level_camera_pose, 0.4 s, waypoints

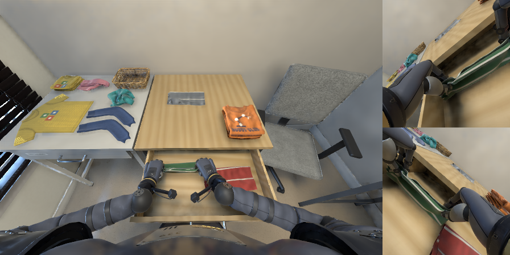R 34 653 248, -19 94 29, -31 -34 89, 0, tips 15 40 126, 21 53 126, 3 51 126, -13 47 121, -27 49 110. L -147 653 245, 2 94 34, -3 34 -94, 0, tips 15 -37 126, 20 -53 126, 4 -52 126, -12 -47 122, -28 -49 109. Base. Head 0 52. Camera 1407, 0 79 61, 100 0 0
R508663312481594529469466589000t500500500i500500500m500500500r500500500l500500500 L463663311502594534497534406000t500500500i500500500m500500500r500500500l500500500 B500500500 E500500

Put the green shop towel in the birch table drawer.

R508666307479592533470462587000t502525490i499484494m501493496 L463666307502592539497539408000t502474490i499516494m501509495l500499500 E499500
